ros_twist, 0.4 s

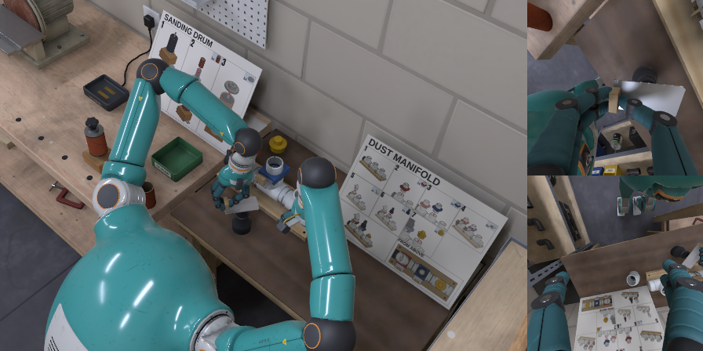R 318 -193 338, 0 0 -100, 0 100 0, 126, tips 0 -75 146, 12 74 147, -12 74 147. L 338 130 134, -21 10 -97, 87 -43 -23, 6, tips 0 12 144, 12 -11 146, -12 -11 146. Base. Camera -270 -711 1478, 43 49 -76, 78 -62 4

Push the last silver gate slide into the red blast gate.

right_twist: {linear: {x: 0.000, y: 0.000, z: 0.000}, angular: {x: 0.00, y: 0.00, z: 0.00}}
right_gripper: {position: 0.126}
right_thumb: {thumb_x: 0.000, thumb_y: 0.000, thumb_z: 0.000}
right_index: {index_x: 0.000, index_y: 0.000, index_z: 0.000}
right_middle: {middle_x: 0.000, middle_y: 0.000, middle_z: 0.000}
left_twist: {linear: {x: 0.040, y: 0.194, z: 0.014}, angular: {x: 0.00, y: 0.00, z: 1.21}}
left_gripper: {position: 0.000}
left_thumb: {thumb_x: 0.000, thumb_y: 0.000, thumb_z: 0.000}
left_index: {index_x: 0.000, index_y: 0.000, index_z: 0.000}
left_middle: {middle_x: 0.000, middle_y: 0.000, middle_z: 0.000}
cmd_vel: {linear: {x: 0.000, y: 0.000}, angular: {z: 0.000}}
